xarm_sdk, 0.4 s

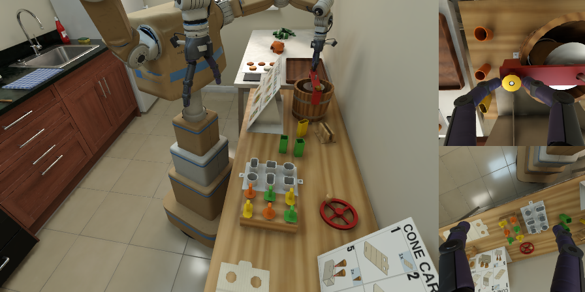R 342 -299 453, 0 0 -100, 0 100 0, 126, tips 0 -74 146, 0 74 147. L 428 545 226, 0 0 -100, 39 -92 0, 32, tips 0 25 146, 0 -24 147. Base. Camera 740 -762 760, -47 60 -65, 82 57 -6
right.set_servo_cartesian([341.9, -298.8, 453.5, -179.9, -0.1, -180.0])
right.set_gripper_position(850)
right.move_thumb(0.0, -74.4, 146.1)
right.move_index(0.0, 73.7, 146.7)
left.set_servo_cartesian([428.1, 544.7, 225.9, -179.9, -0.2, 23.0])
left.set_gripper_position(219)
left.move_thumb(0.0, 24.7, 145.8)
left.move_index(0.0, -24.4, 146.6)
base.move(0.0, 0.0, 0.0)

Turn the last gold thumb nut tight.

right.set_servo_cartesian([342.1, -298.9, 453.4, -179.9, -0.2, -180.0])
right.move_index(0.0, 73.6, 146.8)
left.set_servo_cartesian([428.5, 544.9, 225.6, -179.9, 0.0, 78.9])
left.set_gripper_position(222)
left.move_thumb(0.0, 24.9, 145.7)
left.move_index(0.0, -24.1, 146.5)
base.move(-0.2, 0.2, 0.0)
